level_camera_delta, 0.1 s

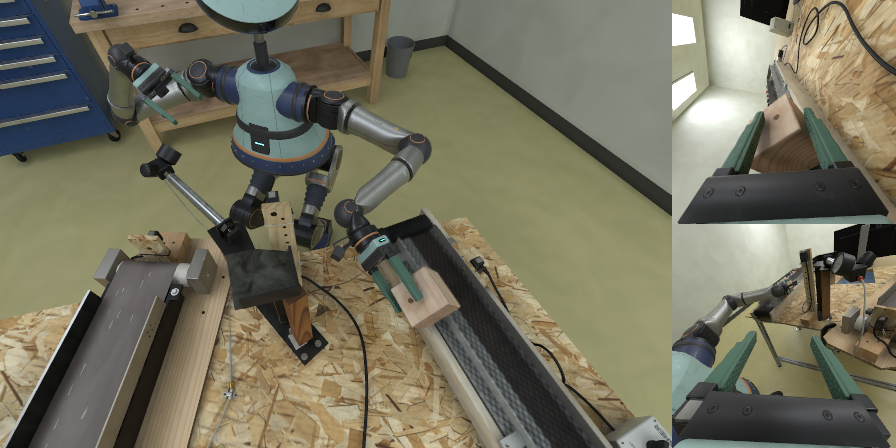R -381 485 726, 78 26 -57, -62 33 -71, 80. L 157 614 259, 52 21 -83, -37 93 0, 58. Camera 1509, 1 80 59, 100 -2 0

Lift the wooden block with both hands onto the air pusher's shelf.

R501499500500500500500 L505510500503499496499
